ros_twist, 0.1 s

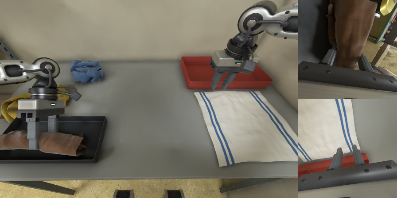R 452 -250 111, 0 0 -100, 0 100 0, 28. L 270 304 60, -77 0 -64, -64 -2 77, 54. Base. Head 0 49. Camera 118 0 417, 66 0 -75, 0 -100 0

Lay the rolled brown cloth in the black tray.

right_twist: {linear: {x: 0.000, y: 0.000, z: 0.000}, angular: {x: 0.00, y: 0.00, z: 0.00}}
right_gripper: {position: 0.028}
left_twist: {linear: {x: 0.025, y: 0.001, z: -0.021}, angular: {x: 0.00, y: -0.10, z: 0.01}}
left_gripper: {position: 0.045}
cmd_vel: {linear: {x: 0.000, y: 0.000}, angular: {z: 0.00}}
head: {pan: 0.00, tilt: 0.00}
